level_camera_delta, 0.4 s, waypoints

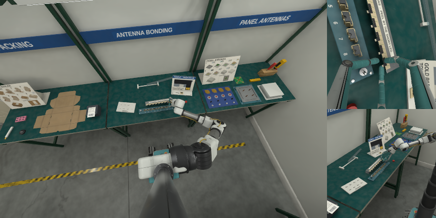R 74 1129 600, -25 84 49, 58 -27 77, 15, tips 0 -14 199, 13 8 199, -12 7 199. Base. Camera 1161, 0 91 41, 100 0 0

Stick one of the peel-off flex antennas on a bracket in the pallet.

R500501499485500492499t500501500i499498500m500499500 B500500500
